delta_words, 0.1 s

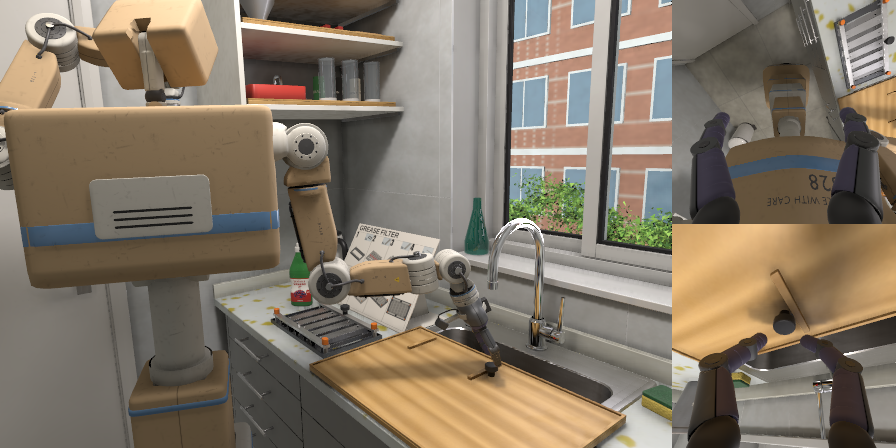R 339 486 964, 40 92 2, -5 0 100, 39, tips 0 -28 146, 0 27 146. L -414 48 1150, 0 100 0, 98 0 20, 126, tips 0 75 146, 0 -74 147. Base. Camera 552, -1 17 99, 100 4 0

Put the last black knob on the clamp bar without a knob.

R left 2 down 9 away 1 tipright 1 open 1t500500500i500500500 L tipaway 0
